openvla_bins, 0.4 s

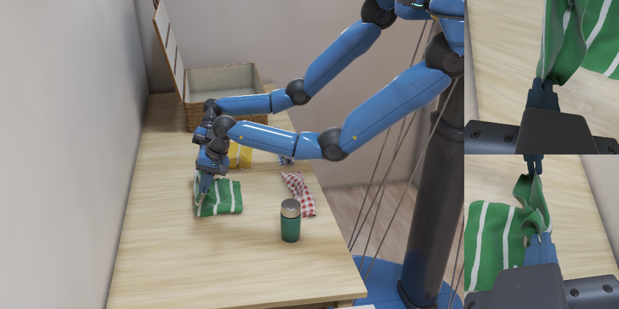R -105 30 1513, -15 91 -39, -91 -28 -29, 3. L -91 106 1379, -31 83 46, 95 23 23, 3. Base. Camera 926, -6 -85 -52

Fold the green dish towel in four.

143 130 131 165 109 128 0 143 129 132 129 136 115 15 128 128 128
